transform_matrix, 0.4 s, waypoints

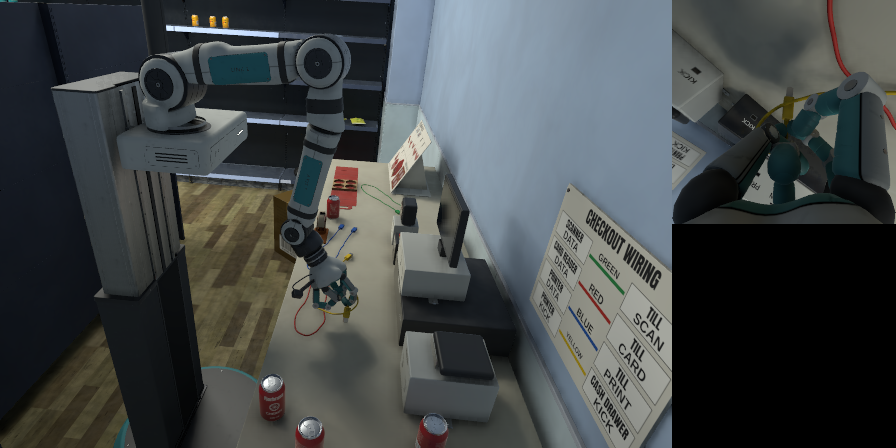R 502 -71 61, 58 -14 -80, 23 97 -1, 30, tips 0 29 100, 25 -8 108, 7 9 136, 17 -23 69, -7 3 134. Base. Camera 507 -940 760, -5 88 -46, 99 9 5
matrix: -0.781 0.228 0.582 0.502 0.176 0.974 -0.144 -0.071 -0.600 -0.010 -0.800 0.061; gripper: 0.030; thumb: 0.000 0.029 0.100; index: 0.025 -0.008 0.108; middle: 0.007 0.009 0.136; ring: 0.017 -0.023 0.069; little: -0.007 0.003 0.134
base: 0.000 0.000 0.000

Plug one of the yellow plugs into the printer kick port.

matrix: -0.811 0.017 0.585 0.502 -0.071 0.989 -0.127 -0.074 -0.581 -0.145 -0.801 0.062; gripper: 0.015; thumb: 0.000 0.032 0.090; index: 0.025 -0.009 0.109; middle: -0.001 0.001 0.129; ring: 0.016 -0.022 0.080; little: 0.003 0.009 0.124
